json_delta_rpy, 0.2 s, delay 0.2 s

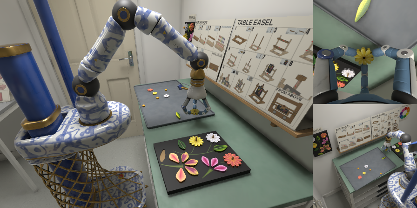R 544 -99 67, 0 0 -100, 99 12 0, 40, tips 0 -29 133, 25 13 132, -25 13 131. Base. Camera 260 -673 470, 14 86 -49, 98 -20 -6

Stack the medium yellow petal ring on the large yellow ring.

{"arm": {"position": {"x": -15.6, "y": -39.9, "z": -0.3}, "rotation": {"roll": -0.1, "pitch": 0.0, "yaw": -1.5}, "grip": 0.18}}
